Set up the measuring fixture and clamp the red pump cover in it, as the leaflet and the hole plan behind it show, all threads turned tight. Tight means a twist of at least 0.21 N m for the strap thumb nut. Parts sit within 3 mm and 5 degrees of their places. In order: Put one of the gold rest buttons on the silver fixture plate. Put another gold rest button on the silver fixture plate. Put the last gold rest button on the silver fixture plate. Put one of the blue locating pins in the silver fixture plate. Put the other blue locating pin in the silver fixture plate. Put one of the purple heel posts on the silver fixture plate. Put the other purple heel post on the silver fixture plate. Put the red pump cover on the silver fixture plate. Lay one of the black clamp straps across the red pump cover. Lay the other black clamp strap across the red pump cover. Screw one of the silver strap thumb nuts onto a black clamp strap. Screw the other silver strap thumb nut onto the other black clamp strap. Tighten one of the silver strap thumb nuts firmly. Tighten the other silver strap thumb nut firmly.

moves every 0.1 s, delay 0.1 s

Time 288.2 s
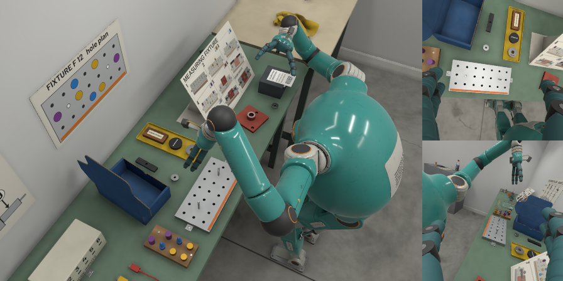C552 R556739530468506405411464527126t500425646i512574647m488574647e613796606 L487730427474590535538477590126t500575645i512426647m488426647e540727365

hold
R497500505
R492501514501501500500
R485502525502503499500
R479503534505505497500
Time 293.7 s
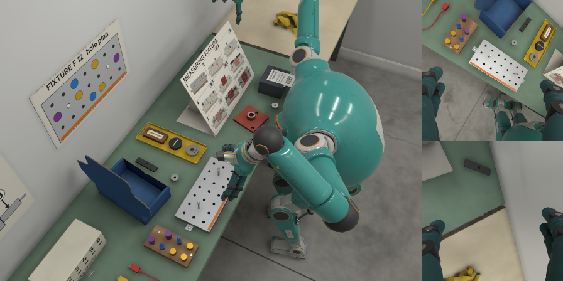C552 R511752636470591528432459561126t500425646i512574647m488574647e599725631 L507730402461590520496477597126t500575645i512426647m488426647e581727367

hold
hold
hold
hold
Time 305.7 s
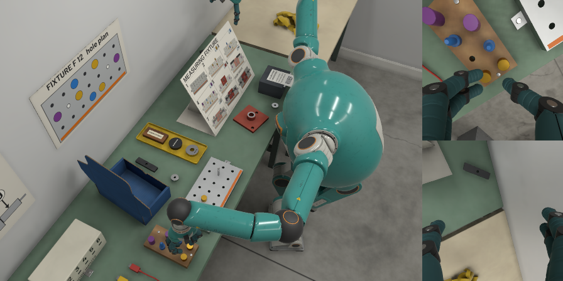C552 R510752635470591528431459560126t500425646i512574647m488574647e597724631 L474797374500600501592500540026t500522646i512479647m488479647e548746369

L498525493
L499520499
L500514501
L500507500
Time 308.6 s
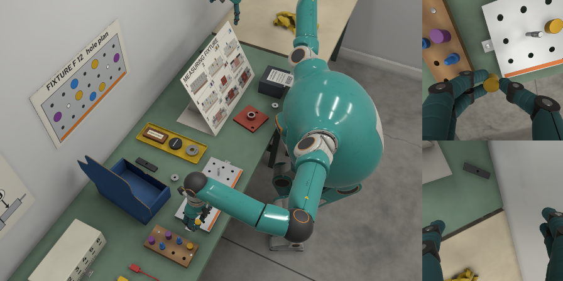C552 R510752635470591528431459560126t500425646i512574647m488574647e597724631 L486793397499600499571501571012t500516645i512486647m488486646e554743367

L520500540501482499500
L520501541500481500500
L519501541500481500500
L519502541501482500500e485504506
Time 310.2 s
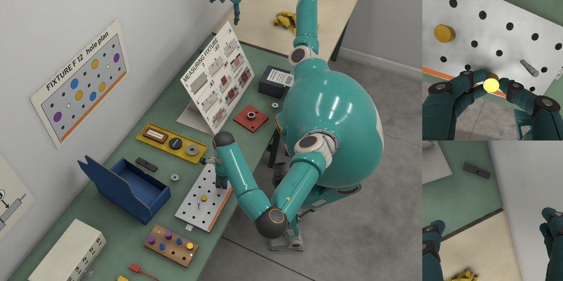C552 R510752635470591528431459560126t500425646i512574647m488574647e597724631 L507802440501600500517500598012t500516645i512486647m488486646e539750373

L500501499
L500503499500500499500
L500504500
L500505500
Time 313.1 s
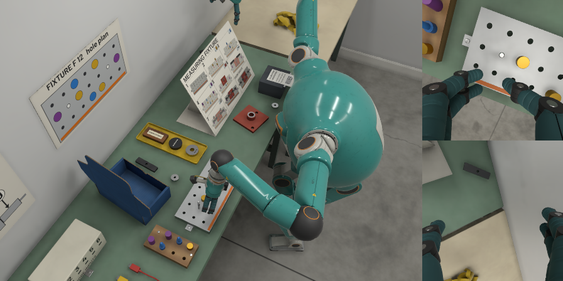C552 R510752635470591528431459560126t500425646i512574647m488574647e597724631 L491795408481598492516511598026t500522645i512479647m488479647e562737366

L476504452502499493500
L476506454504500489500
L479510460505501489500
L483515469505500491500
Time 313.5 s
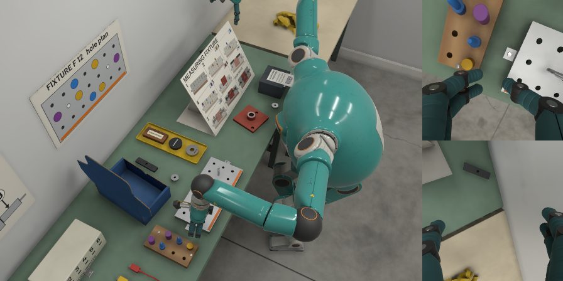C552 R510752635470591528431459560126t500425646i512574647m488574647e597724631 L481797387493600496517505598026t500522645i512479647m488479647e555743367

L491519482503500494500
L496520492
L499517498e500501500
L500512500e501498500
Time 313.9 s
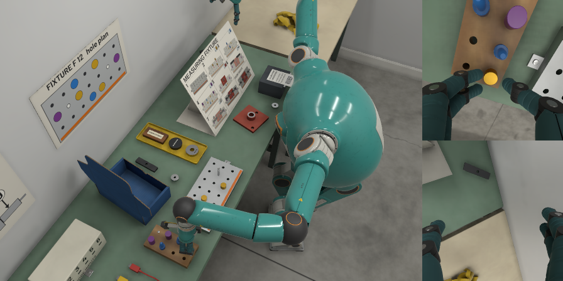C552 R510752635470591528431459560126t500425646i512574647m488574647e597724631 L477804381500600501517499599026t500522645i512479647m488479647e551747367

L500505500
L500502500
hold
hold
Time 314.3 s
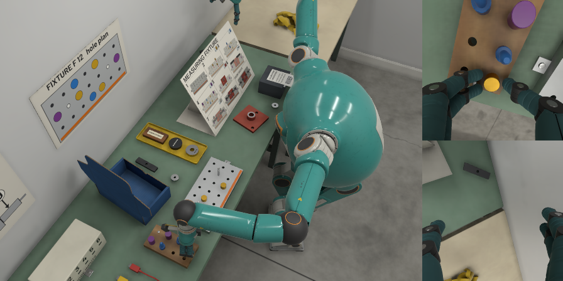C552 R510752635470591528431459560126t500425646i512574647m488574647e597724631 L477808380500600500517500599026t500522645i512479647m488479647e552747367

L500500501t500496500i500505500m500505500
L500501501t500495500i500506500m500506500
Lt500495500m500506500
Lt500495500i500506500m500506500
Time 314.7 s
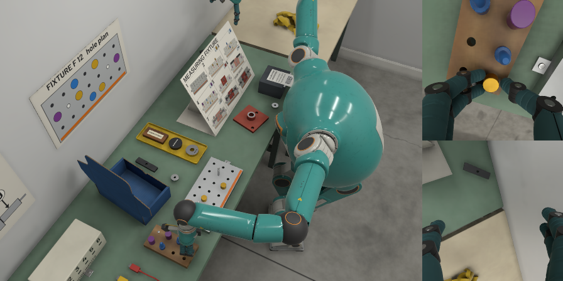C552 R510752635470591528431459560126t500425646i512574647m488574647e597724631 L477808381500600500517500599018t500518645i512483647m488483647e552747367

Lt500498500i500506500m500503500
Lt500501500i500503500m500501499
Lt500495498i500503498m500505498
Lt500491496i500505497m500508497
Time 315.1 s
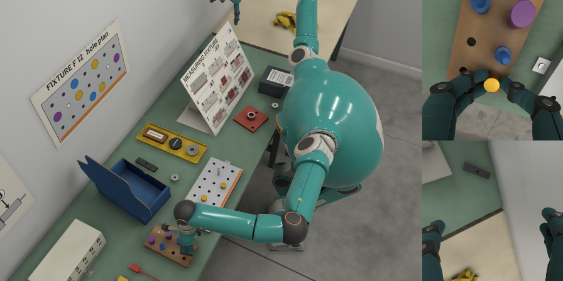C552 R510752635470591528431459560126t500425646i512574647m488574647e597724631 L477808381500600500517500599015t500518646i512486648m488485647e551747367

L500499500
L501497500
L500492500
L500486501
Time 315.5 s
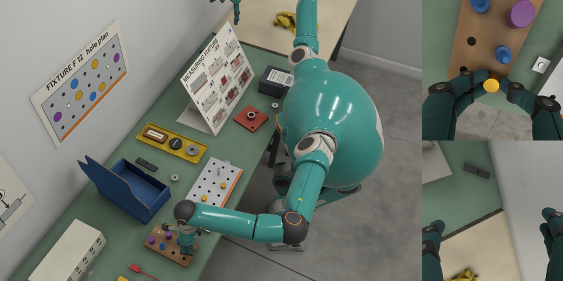C552 R510752635470591528431459560126t500425646i512574647m488574647e597724631 L478807381500600500517500599013t500516645i512486646m488486647e552746367

L500479503i500505498
L502474505499500501500t500492497i500506498
L503475515497500505500t500491497m500508497
L505478526496500508500t500490496i500507497m500509496
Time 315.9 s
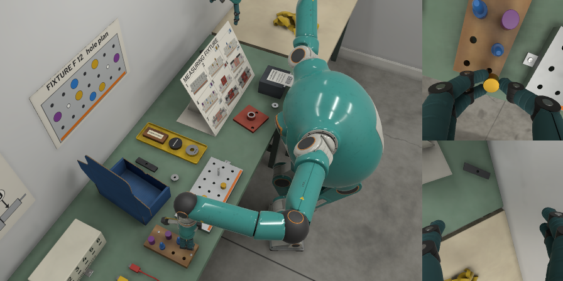C552 R510752635470591528431459560126t500425646i512574647m488574647e597724631 L478797384496600498517503598013t500516645i512487646m488486647e553744367

L508483537495500511500t500489496
L509488545495500513500
L509493550498500511500m500509497
L509496550500500507500
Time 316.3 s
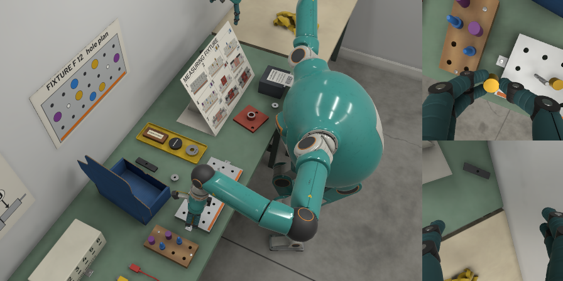C552 R510752635470591528431459560126t500425646i512574647m488574647e597724631 L481791402480598492516512598012t500516645i512487646m488486646e556740367

L509499550502500504500
L508501551504501501500
L508502551504501498500e468515511
L508503550504500495500e463514516
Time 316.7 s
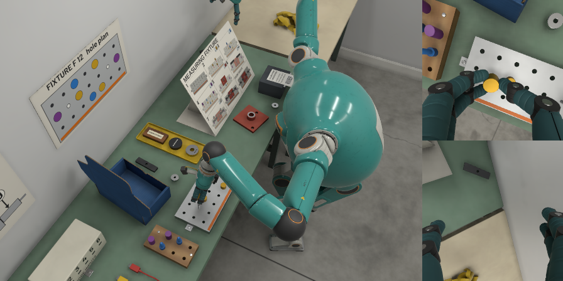C552 R510752635470591528431459560126t500425646i512574647m488574647e597725631 L485791425477597496516508598012t500515645i512487646m488486647e546745370

L507506549504500490500
L506510546503500485500
L505516539502500486500
L503519530501500490500
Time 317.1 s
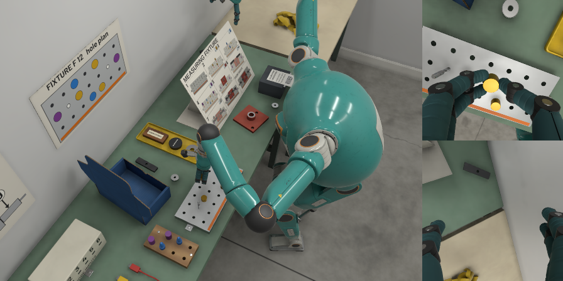C552 R510752635470591528431459560126t500425646i512574647m488574647e597724631 L488795444495600500517501599012t500515645i512487646m488486647e528753381

L502519517500500494500
L501517506
L501511501
hold
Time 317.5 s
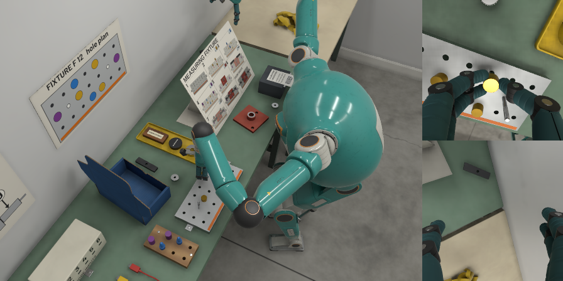C552 R510752635470591528431459560126t500425646i512574647m488574647e597724631 L489802449500600499517500599012t500515645i512487646m488486647e524757384

hold
hold
L499500500500500498500
L499500500499500496500
L499501500498500496500e495497505
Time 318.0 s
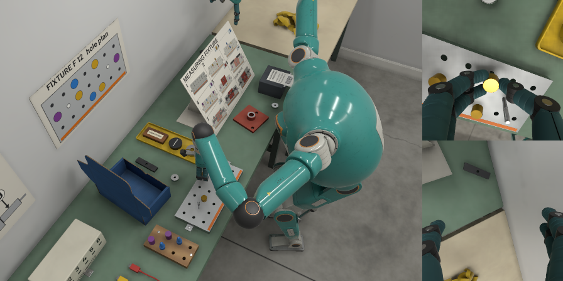C552 R510752635470591528431459560126t500425646i512574647m488574647e597724631 L489802449501600500517500599012t500515645i512487646m488486647e524758384

L499501500499500496500
L499502500e498495503
L499504500500500499500e500493501
L500505500
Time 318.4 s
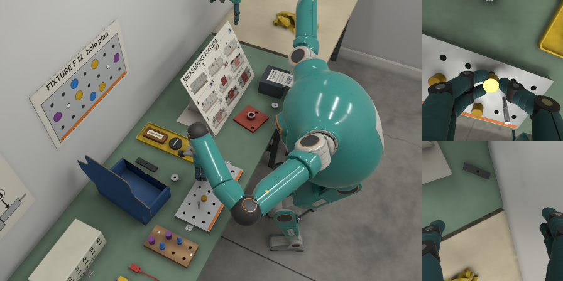C552 R510752635470591528431459560126t500425646i512574647m488574647e597725631 L489803449506600498517501599012t500515645i512487646m488486647e522757386

L500506500
L500507500
L500507500
L500507500
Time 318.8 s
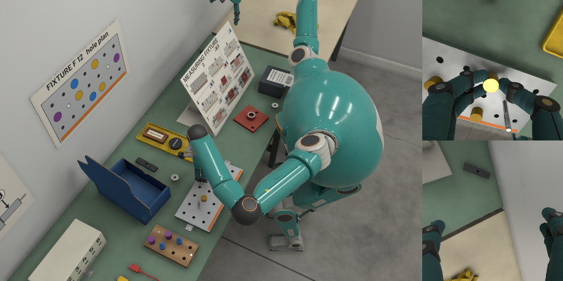C552 R510752635470591528431459560126t500425646i512574647m488574647e597724631 L489806449507600498517501599012t500515645i512487646m488486647e522757386

L500506500
hold
hold
hold
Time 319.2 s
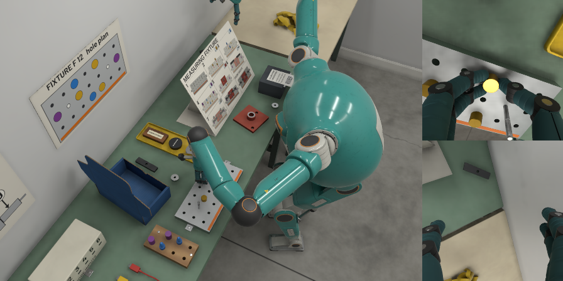C552 R510752635470591528431459560126t500425646i512574647m488574647e597724631 L489808449507600498517501599012t500515645i512487646m488486647e522757386

Lt500495498i500504499m500505498
L500500500t500501500i500501500m500501500
L500499500t500502500i500498500m500499500
L500497500t500502500i500497500m500497500
L500492500t500503500i500496500m500496500
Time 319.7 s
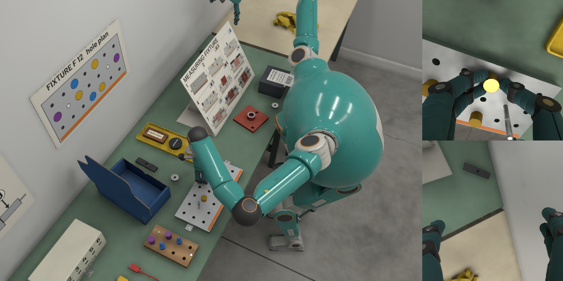C552 R510752635470591528431459560126t500425646i512574647m488574647e597724631 L489808449507600498517501599016t500518645i512485646m488484647e522757385

L499486500
L499476498500500502500t500501500i500497500m500497500
L498468494500499503500t500501500
L496466484500497507500i500498500
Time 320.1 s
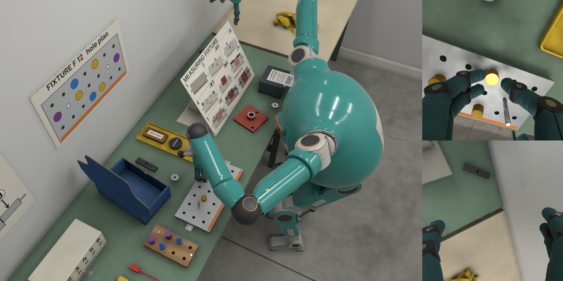C552 R510752635470591528431459560126t500425646i512574647m488574647e597724631 L488801449505600498517501599021t500520645i512482646m488481647e523755386

L493468473500496511500
L490475462500495512500t500501500
L486482454499494512500
L484489450498494509500
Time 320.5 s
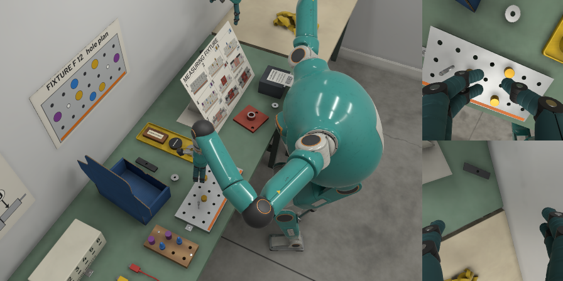C552 R510752635470591528431459560126t500425646i512574647m488574647e597724631 L484787435489599498510503599024t500521645i512480646m488480647e535746376

L484494449498494505500
L484498449498494503500
L483501449499493502500
L483505449500493498500
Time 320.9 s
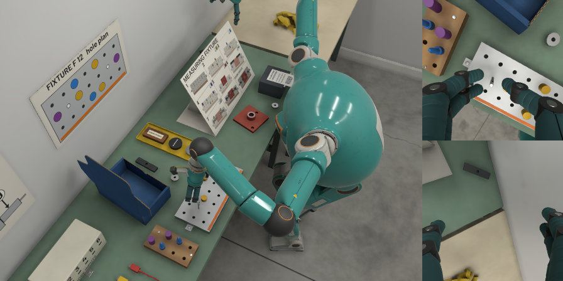C552 R510752635470591528431459560126t500425646i512574647m488574647e597724631 L478785415483598494502506600024t500521645i512480646m488480647e544744371

L483508450502494494500
L484514454504495491500
L486521460504495489500e486507506
L490528472503496491500e487510505
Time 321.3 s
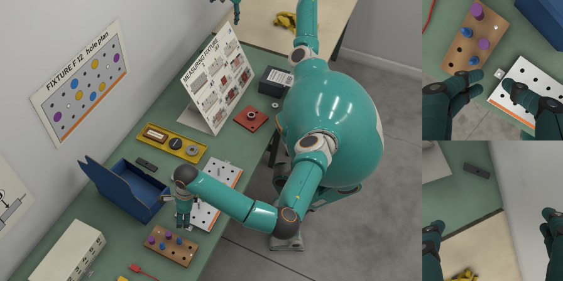C552 R510752635470591528431459560126t500425646i512574647m488574647e597724631 L471788394491600497493503600024t500521645i512480646m488480647e545745370

L494531484502498495500e493511502
L497531493
L499527499
L500520501
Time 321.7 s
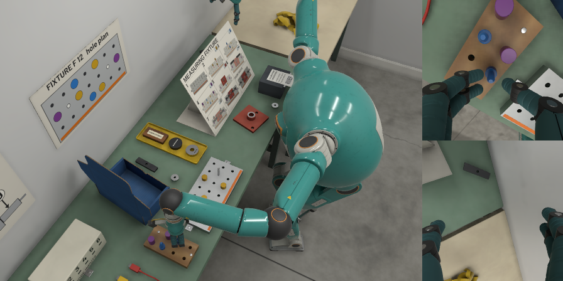C552 R510752635470591528431459560126t500425646i512574647m488574647e597724631 L468803385500600500489500599024t500521645i512480646m488480647e541750371

L500513500
L500506500
L500502500
hold
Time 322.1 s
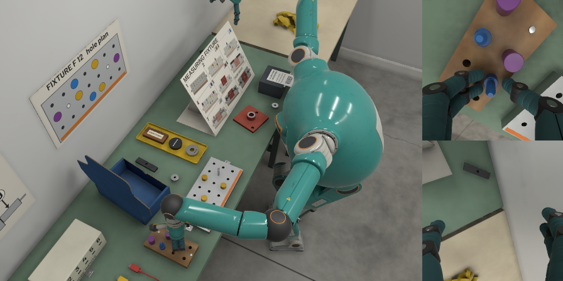C552 R510752635470591528431459560126t500425646i512574647m488574647e597724631 L468808385500600500489500599024t500521645i512480646m488480647e542751371

hold
L500501500t500496500i500505500m500506499
L500502500499500500500
L500502500t500496500i500505500m500506500
Lt500496500i500505500m500505500
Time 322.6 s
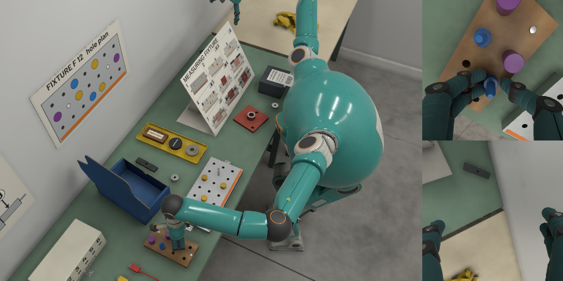C552 R510752635470591528431459560126t500425646i512574647m488574647e597724631 L468808385500600499489501599017t500518645i512484647m488484646e542751371

Lt500496500i500505500m500505500
Lt500496500i500505500m500501500
Lt500498499i500501499m500502499
Lt500494498i500504498m500505498
Lt500490496i500507497m500509497
Lt500490496i500508497m500509497
Lt500490496i500508497m500509497
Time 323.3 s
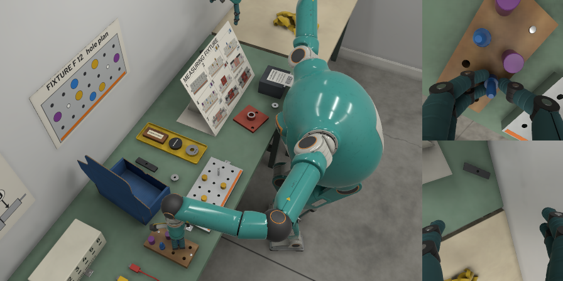C552 R510752635470591528431459560126t500425646i512574647m488574647e597724631 L468808386500600499489501599011t500515645i512488646m488487647e542751371

hold
L500499500
L500497500
L500492500
L500486500
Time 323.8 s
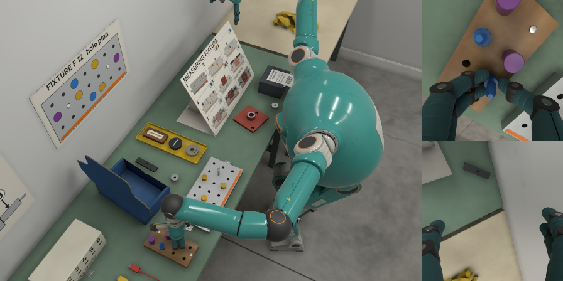C552 R510752635470591528431459560126t500425646i512574647m488574647e597724631 L468808385500600499489501599010t500515645i512488646m488487647e542751371

L502478501499500501500
L504472505498500502500
L510473512497499506500
L516478521496498511500
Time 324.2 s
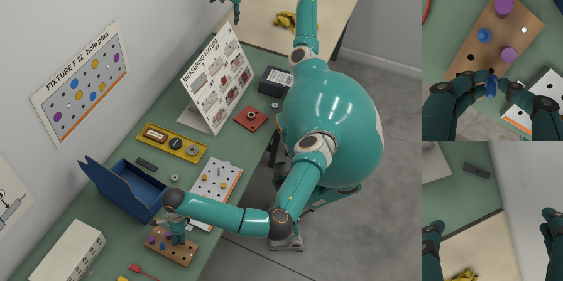C552 R510752635470591528431459560126t500425646i512574647m488574647e597724631 L469797387497600497489503599010t500515645i512488646m488487647e545747370

L523483530495497513500
L529488537496497513500
L532494540499497509500
L532497542502497504500
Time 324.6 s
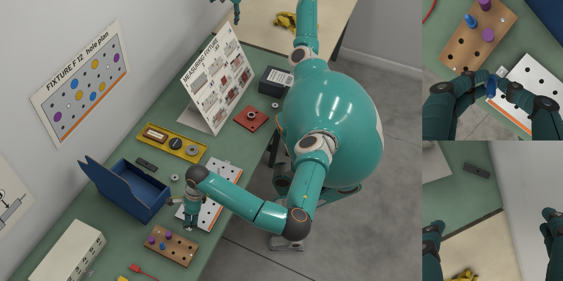C552 R510752635470591528431459560126t500425646i512574647m488574647e597724631 L478791398481598490484507599010t500515645i512488646m488487647e554741367

L531501542504497500500
L530503542505497497500
L528507540506497492500
L526510536506497487500
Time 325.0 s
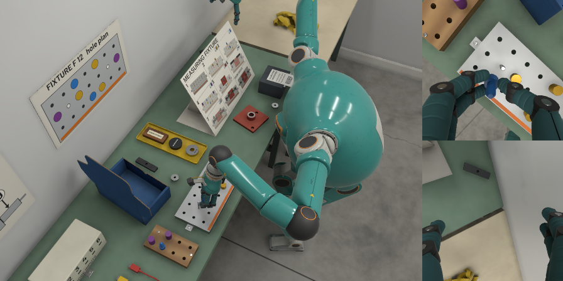C552 R510752635470591528431459560126t500425646i512574647m488574647e597724631 L493791419480598494479502598010t500515645i512488646m488487647e555740368

L520516529505498485500e476510507
L514520521503499487500e479510507
L508521512502499493500
L504519505501500497500
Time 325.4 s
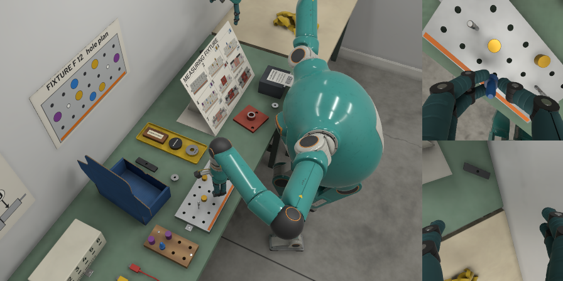C552 R510752635470591528431459560126t500425646i512574647m488574647e596725631 L502799430499600499476500597010t500515645i512488646m488487647e546744370

L501511501
hold
hold
hold
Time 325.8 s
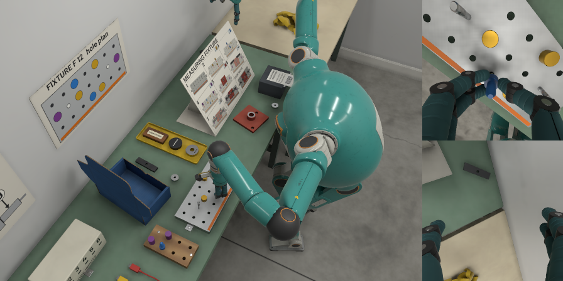C552 R510752635470591528431459560126t500425646i512574647m488574647e597725631 L502803431500600500477500597010t500515645i512488646m488487647e546745370

L500502500499500500500
L500505500
L500506500499500500500
L500506500
L500507500
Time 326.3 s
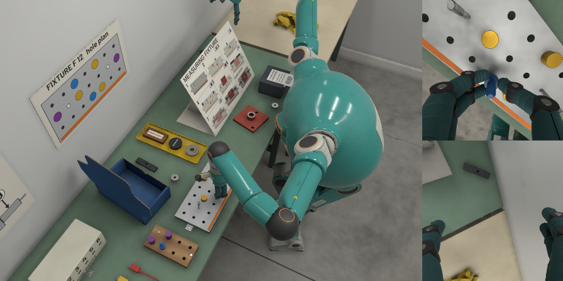C552 R510752635470591528431459560126t500425646i512574647m488574647e597725631 L502804431500600499476501597010t500515645i512488646m488487647e545746370

L500508500
L500507500
L500506500500500501500
hold
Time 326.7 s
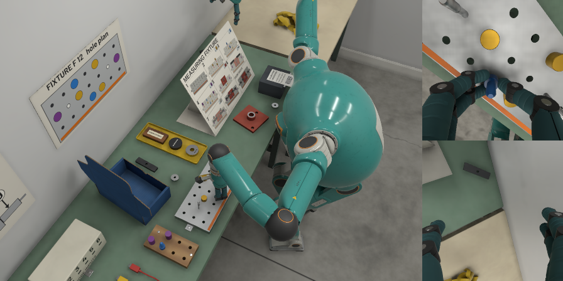C552 R510752635470591528431459560126t500425646i512574647m488574647e597725631 L502807431500600499476501597010t500515645i512488646m488487647e545747370

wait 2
Lt500493497i500506498m500507498
L499500500t500498499i500502499m500502499
Lt500501500i500499500m500499500
L500498500t500502500i500498500m500498500
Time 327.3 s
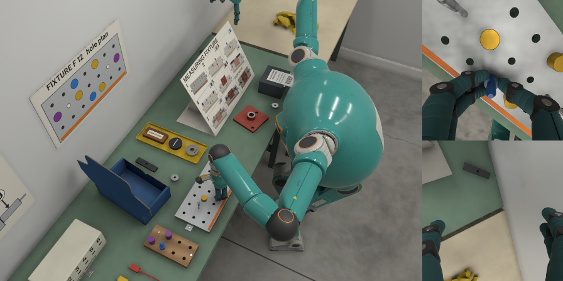C552 R510752635470591528431459560126t500425646i512574647m488574647e597725631 L502808431499600499476501597011t500515645i512488646m488487647e545747370

L500495500t500503500i500497500m500497500
L500491500t500504500i500496500m500496500
L500489500501500499500t500504500i500495500m500495500
L500487500t500502500
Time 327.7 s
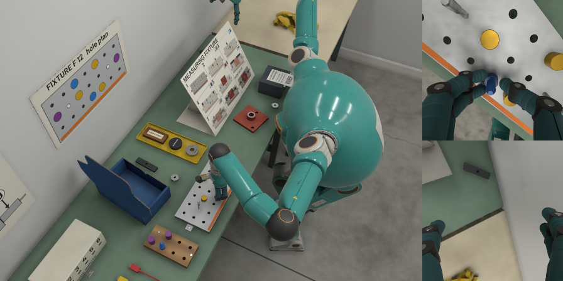C552 R510752635470591528431459560126t500425646i512574647m488574647e597725631 L502806431499600499476501597017t500518645i512484647m488484647e546746370

L500484500501500500500t500501500i500497500
L498481498500500501500
L493479490499500505500
L488479483498501510500
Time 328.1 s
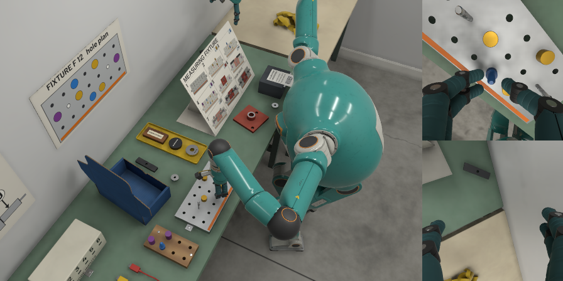C552 R510752635470591528431459560126t500425646i512574647m488574647e597725631 L501798430498600500477500597024t500521645i512480647m488480647e548743370

L482483474496502513500
L477488467495503514500
L473492461495503510500
L470495459495503505500
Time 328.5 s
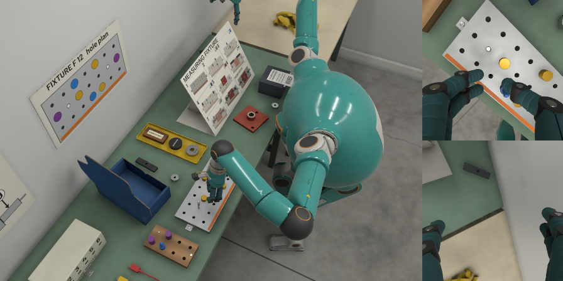C552 R510752635470591528431459560126t500425646i512574647m488574647e597725631 L492791418480598494480502598024t500521645i512480647m488480647e557739367

L468499458496503501500
L468502458497503498500
L469506459500503493500
L470510462503503488500
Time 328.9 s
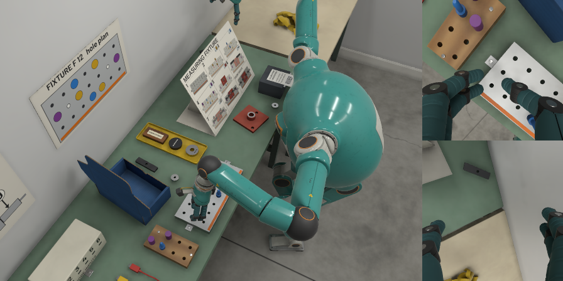C552 R510752635470591528431459560126t500425646i512574647m488574647e597725631 L480791401479597491483506598024t500521645i512480647m488480647e556740367

L474515468504503487500
L480520475504503488500e473516510
L488525485503502492500e483511507
L494527494501500496500
